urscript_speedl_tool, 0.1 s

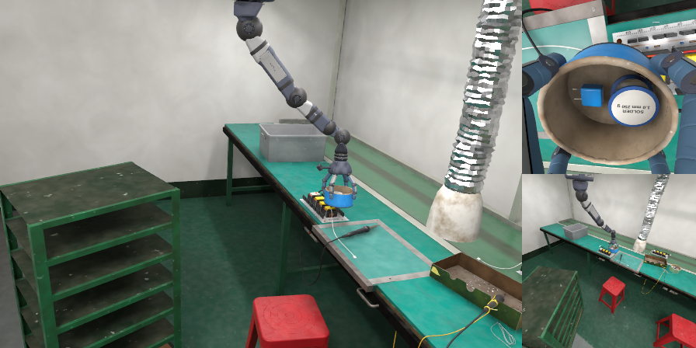R 386 709 1733, 2 98 -18, 60 13 79, 122, tips 0 -67 147, 65 -1 147, 0 71 147, -73 0 148. Base. Camera 849, 2 34 94, 100 -6 0

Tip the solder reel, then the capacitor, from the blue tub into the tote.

speedl(in_tool([0.000, 0.000, 0.000, 0.00, 0.00, 0.00]), a=5)
rq_move(73)
set_thumb([0.000, 0.000, 0.000])
set_index([0.000, 0.000, 0.000])
set_middle([0.000, 0.000, 0.000])
set_ring([0.000, 0.000, 0.000])
set_base([0.011, 0.332, -0.09])
